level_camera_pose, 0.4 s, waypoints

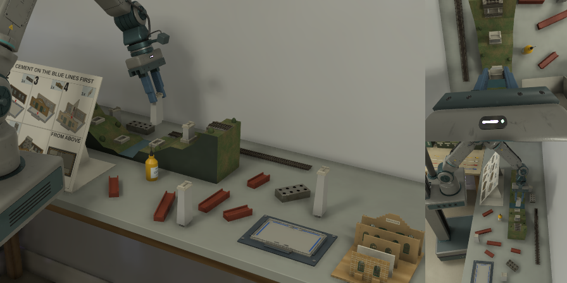R -140 608 1708, 32 93 -19, -48 -1 -88, 33. Camera 788, 1 40 92, 100 -2 0
R465652677532593481452499412033

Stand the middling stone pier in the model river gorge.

R465659677532593481451499413027
